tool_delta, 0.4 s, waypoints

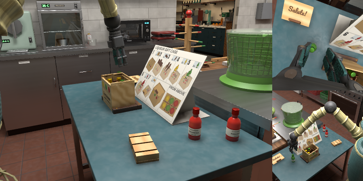R -92 244 1225, 14 99 7, 40 0 -92, 49. Base. Camera 417, -1 32 95, 100 2 0

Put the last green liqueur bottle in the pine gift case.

R508482502500505500500 B500500500
